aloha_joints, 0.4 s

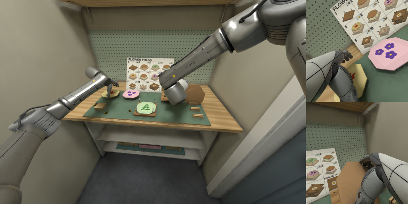R joints 129 36 -129 104 -133 69 -3, 737 -121 163, 76 21 -62, 51 -78 36, 104, tips 7 -24 127, 25 123 128, 6 121 130, -11 122 126. L joints 64 47 -43 73 54 -66 29, 851 321 57, 8 -2 -100, -99 9 -8, 104, tips 6 38 115, 25 -139 115, 7 -140 115, -11 -140 111. Torso joints 516. Base. Head 1 34. Camera 142 2 454, 83 1 -56, 1 -100 0
[1.120, 0.825, -0.753, 1.273, 0.940, -1.152, 0.502, 1.00, 0.006, 0.038, 0.115, 0.025, -0.139, 0.115, 0.007, -0.140, 0.115, -0.011, -0.140, 0.111, 2.255, 0.622, -2.254, 1.813, -2.315, 1.200, -0.058, 1.00, 0.007, -0.024, 0.127, 0.025, 0.123, 0.128, 0.006, 0.121, 0.130, -0.011, 0.122, 0.126, 0.516, 0.000, 0.000, 0.000, 0.013, 0.591]

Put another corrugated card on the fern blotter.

[1.166, 0.786, -0.764, 1.068, 0.983, -1.065, 0.360, 1.00, 0.006, 0.038, 0.115, 0.024, -0.139, 0.115, 0.007, -0.140, 0.115, -0.011, -0.140, 0.111, 2.266, 0.618, -2.188, 1.728, -2.166, 1.035, -0.465, 1.00, 0.003, -0.018, 0.129, 0.025, 0.119, 0.130, 0.007, 0.121, 0.129, -0.011, 0.120, 0.126, 0.517, 0.000, 0.000, 0.000, 0.013, 0.591]
